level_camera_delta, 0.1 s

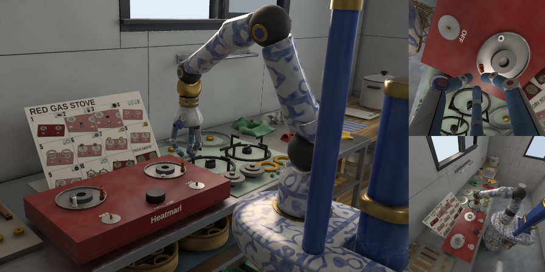R -37 440 1179, 0 100 -1, -71 0 70, 19, tips 0 -17 147, 16 8 147, -15 9 146. Base. Camera 576, 1 31 95, 100 -4 0

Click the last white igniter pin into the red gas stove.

R540487520500500500501t500499500i501500500m499500500 B500500500
